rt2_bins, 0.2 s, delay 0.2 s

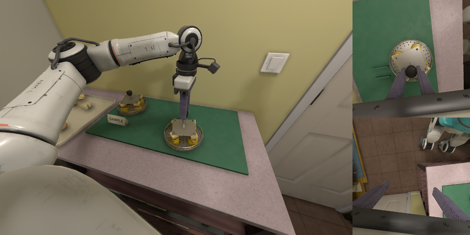R 400 -299 263, 0 0 -100, 0 100 0, 128. L 493 219 136, 0 0 -100, -97 -24 0, 30. Base. Head 32 39. Camera 143 45 432, 66 41 -63, 52 -85 0

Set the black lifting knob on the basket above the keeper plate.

0 128 128 128 128 128 128 0 128 128 126 128 128 128 202 128 128 128 128 128
